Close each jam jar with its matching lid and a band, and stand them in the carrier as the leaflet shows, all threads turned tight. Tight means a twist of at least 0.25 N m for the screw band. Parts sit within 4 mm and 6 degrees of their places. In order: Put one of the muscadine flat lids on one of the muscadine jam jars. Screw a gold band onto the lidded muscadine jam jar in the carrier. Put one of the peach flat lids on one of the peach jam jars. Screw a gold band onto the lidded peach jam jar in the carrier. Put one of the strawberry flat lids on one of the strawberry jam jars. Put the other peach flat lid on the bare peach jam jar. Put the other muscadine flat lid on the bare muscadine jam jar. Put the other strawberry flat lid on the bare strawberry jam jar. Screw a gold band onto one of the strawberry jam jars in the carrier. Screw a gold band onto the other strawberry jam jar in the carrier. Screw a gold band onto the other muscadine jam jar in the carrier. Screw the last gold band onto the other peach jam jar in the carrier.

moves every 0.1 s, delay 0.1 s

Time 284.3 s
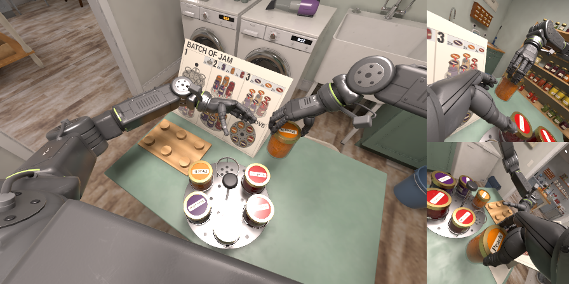C556 R549596322501600500400501509066t511503605i516581606m504582605r489578602l477579590e614544260 L519602333550534421415501447080t513510603i518411604m503410606r489410602l477413586e419587308

R465479491500451501500e463488539 L527500482500492501500
R470482492499458501500e463482535 L530499470500493500500
R475484493499465501500e465474528 L529498465
R481487494500473500500e471477521 L524499467500498500500
R486490496500480500500e476482516 L519499473
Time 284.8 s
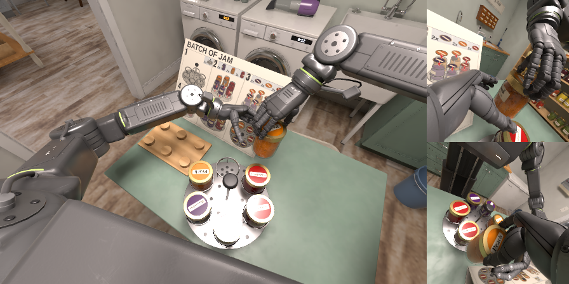C556 R537589319500600500412500452066t511503605i516581606m504582605r489578602l477579590e602539273 L529602326557534425420500440080t513510603i518411604m503410606r489410602l477413586e420588308

R492493497500487500500e484489510 L512499483
R496496498
hold
L501499497
hold
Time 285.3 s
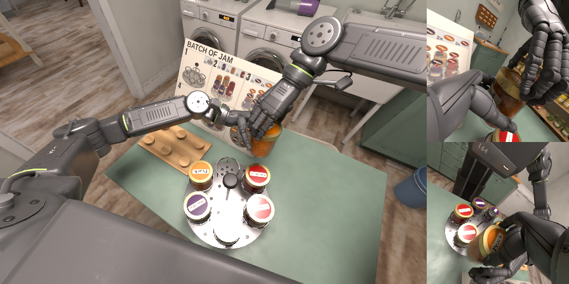C556 R535588319500600500420500439066t511503605i516581606m504582605r489578602l477579590e596534277 L533602321557534425420500440080t513510603i518411604m503410606r489410602l477413586e422588308

hold
Lt500492502i500503501m500503500r500503500l500503501
R500498499500501500500t500543492i499478502m501483499r502494501 Lt500490501i500505501m500505499r500505500l500504502
Lm500504500r500505500l500504502
R500499498r502492501 Lt499494500i500506500m500505500r500505500l500505502
Rm501484499r501493500 Lt500501500i500505500m500506500r500505500l499505502
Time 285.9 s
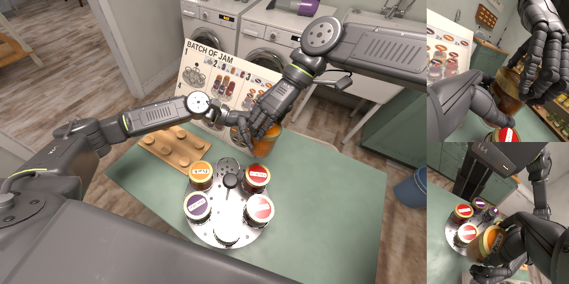C556 R535588319500600500420500440066t510503605i517581607m505581605r490578602l477579590e596534277 L533602321557534425420500440075t513502604i518415605m503415605r489415602l477419589e422588308

Rt504544491i498479501r501494500 Li500505500m500505500r500505500l499506502
Li500505500m500505500r500505500l499505501
R500499499501502500500 Li500505500m500505500r500505500l500503500
R499499498501513500500 Li500502500m500505500r500505500l500501499
R499499498501528500500 Li500499500m500505500r500505500l499495499
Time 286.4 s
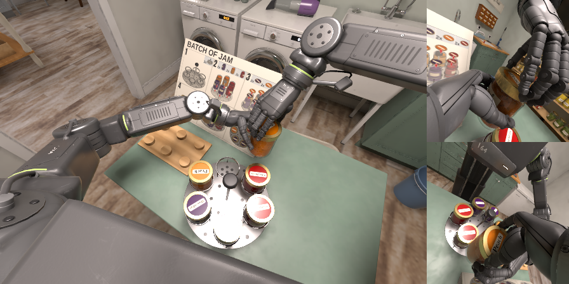C556 R535588319500600500420500440066t509502605i517580607m505581605r490578602l477579590e596534277 L533602321557534425420500440069t513504604i518422605m503422605r489422602l477430593e422588308

R499498497500545500500t505543492m500484499e526490475 Lt500496501i500502500m501500500r500505500l499494498
R499498496500558500500 Lt501479501i500510500m500504500r500502500l499495499
R499497496500565501500e525471465 Lt502462497i500520499m500509499r500505500l500499500
R498498497501569501500t506543491r500493500e514456466 Lt503451491i499525498m500514498r501507500
R496497497501570501500 Lt503453491i499526497m500515498
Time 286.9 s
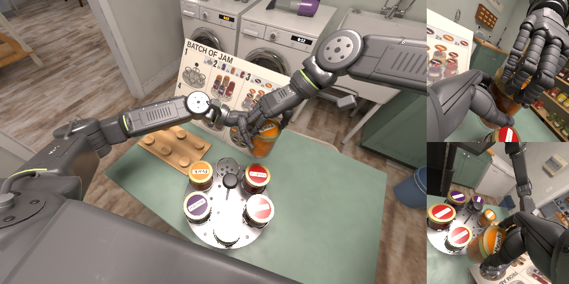C556 R534589318501600500401501490066t509503605i517581607m504582605r490579602l477579590e604530269 L533602321557534425420500440065t513501605i518424605m503423605r489424602l477426592e422588308

R495497498501568501500e464414477 Lm500516498
R496497497501555502500e445412484 Li500527497
R498496498501542502500e435422489 Li500526497
R500496498501531501500e442443492
R501497498501526500500e457465496
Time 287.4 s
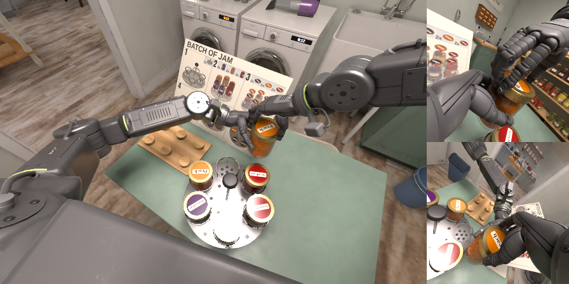C555 R532589318500600500424500565066t512503605i516581607m504581605r489578602l477579590e594503260 L533602321557534425420500440064t512500605i518425605m503424605r490425602l477427592e422588308

R501498498500523500500
R500498498500522500500t502543491
R499499498500530500500e530529508
R498499500501544500500e533542516
R498498501501558500500
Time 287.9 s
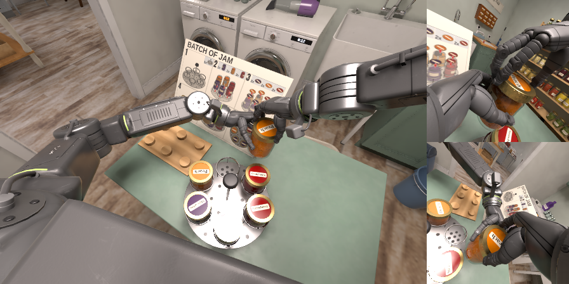C555 R533589318500600499448501586066t512503605i516581606m504582605r489578602l477579590e588497260 L533602321556534425420500440063t513500605i518425605m503424605r490425602l477427592e422588308

R499497502502566500500
R498496502502569500500
R498497502501570499500e449496530
R498497502501567499500e442493527
R500498501501562499500e443492521
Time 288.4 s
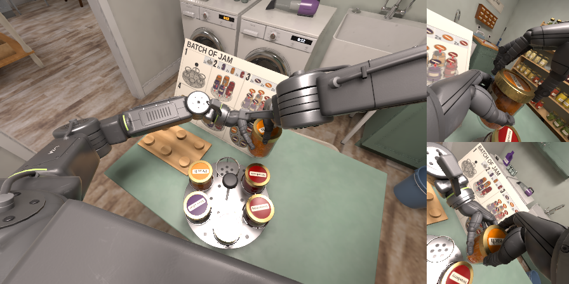C556 R532589319499600499526501597066t511503605i516581606m504582605r489578602l477579590e585504269 L533602321557534425420500440063t514500605i518425605m503424605r490425602l477427592e422588308

R500498500501552499500e447491514
R501498499501540499500t501542491i499477501e457492508
R501497499500531499500e465493505
R501497499500525499500
R501497499500523499500e479500505
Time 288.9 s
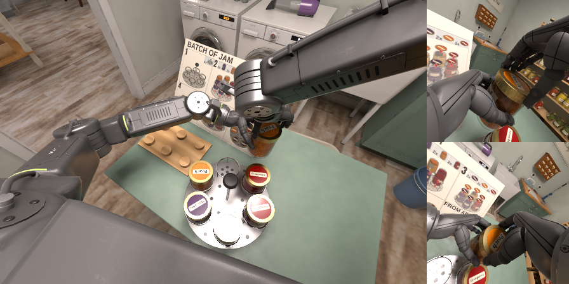C556 R532589320499600500580501560066t511503605i517581606m504582605r489578602l477579590e567501274 L533602321557534425420500440063t513500605i518425605m503424605r490425602l477427592e422588308

R501498499500522499500
R501498499500522500500e491509508
R501498499501522500500
R501498499501522500500e488506506
R501497499500522500500t508543492i498479501e482501503
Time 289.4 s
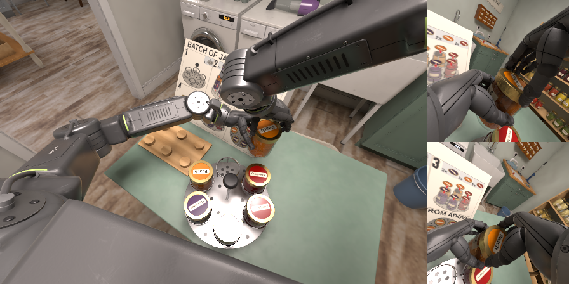C556 R532589321499600500594501534066t507503605i518580607m505582605r489579602l477579590e561502276 L533602321556534425420500440064t513501605i518425605m504424605r490425602l477427592e422588308

R501497498500519500500
R500498498500498500500t513543492e502502501 L500499498500500500500
hold
Rt513543492m498483498
hold
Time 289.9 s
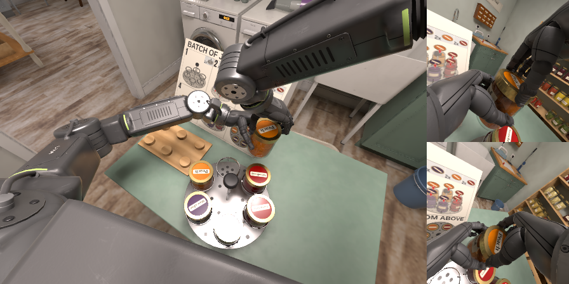C556 R532589321499600500597500523066t508503605i518580607m506582605r489579602l477579590e559502277 L533602321555534424419500441064t512501605i518425605m503424605r490425602l477427592e423588308

hold
R500498499500508500500e495501502
R500498499500514500500e488500502
R501498499500520500500e482499501
R502498499500522500500e478498500
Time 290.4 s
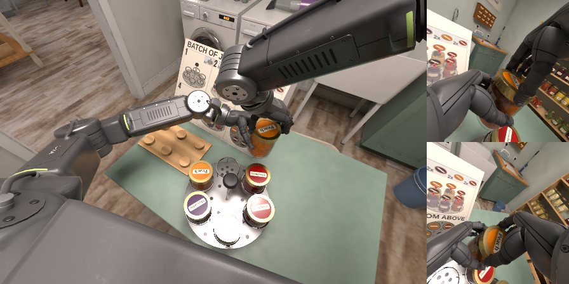C556 R532589321499600500598500520066t509502605i518580607m505581605r489578602l477579590e557502277 L533602320555534424419500442064t511501605i518425605m503424605r490425602l477427592e423588308

R502498499500523500500t511544491i497480501e477499500 Lt506453491m500514498r500507500
R500498498500499500500e502502501 L500499498500500500500
R500498498t515544492
hold
Rt504542491r502492500 Lt508453491
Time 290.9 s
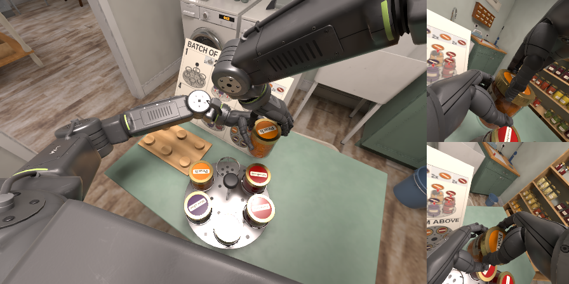C556 R532589321499600500600501509064t515504605i517578607m505581605r488579602l477579590e555502277 L533602320554534423418500443064t511501605i518425605m504424606r490424602l477427592e423588308

L501499499
Rt500542491r502492500 Lt506461495i499520498m500512498r500506500
Lt502485501i499508500m500504500r500502500
Rt498542491 L500499499500499500500t499500500i500499500m500499500r500499500
Lt499501500m500498500r500498500l500499500
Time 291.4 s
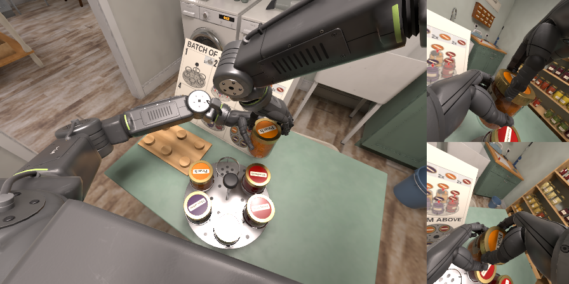C556 R532589321499600500599501513063t517504606i517579607m504581605r488579602l477579590e556502277 L533602320554534423418500442064t512501605i518425605m504424605r490425602l477427592e423588308

Lt500501500i500498500m500498500r500498500l500498499
Rt497542491r503492500 Lt501501500i500498500m500498500r500497500l500497499
L500499499t501504500i500494500m500494500r500494500l500494498
R497498498500496500500t496542491 L496499505t502506499i500490500m500489500r500491500l499488495
R493498497500490500500e503502502 L491499513l500491496
